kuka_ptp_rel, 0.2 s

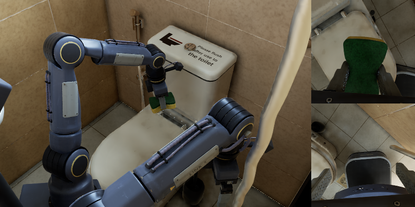R joints -45 40 -16 50 -7 102 32, 475 18 963, 0 0 -100, 0 -100 0, 110. L joints 53 11 20 96 -20 57 -18, 381 491 767, 13 2 -99, 15 -99 0, 45. Torso joints 278. Camera 306 -383 1662, 4 69 -72, 100 -7 -2

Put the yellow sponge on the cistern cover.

L: PTP_REL {A1 -2.17, A2 -1.79, A3 0.03, A4 -5.98, A5 0.98, A6 5.95, A7 5.24}
L: GRIP(43.3)
